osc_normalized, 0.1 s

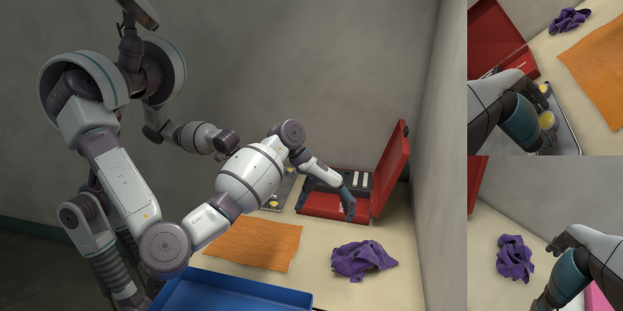R 695 -16 212, 0 0 -100, 100 0 0, 119, tips 21 -14 152, 30 130 154, 6 130 155. L 390 310 35, 3 0 -100, -100 0 -3, 48, tips 22 -25 153, 30 -93 155, 6 -93 154. Base. Camera 785 -1063 802, -30 87 -38, 94 33 0

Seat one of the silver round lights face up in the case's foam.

[0.000, 0.000, 0.000, 0.000, 0.000, 0.000, -1.00, 0.000, 0.000, 0.000, 0.000, 0.000, 0.000, 0.000, 0.000, 0.000, 0.000, 0.000, 0.000, 0.000, 0.000, 0.000, 0.17, 0.000, 0.000, 0.000, 0.000, 0.000, 0.000, 0.000, 0.000, 0.000, 0.000, 0.000, 0.000]
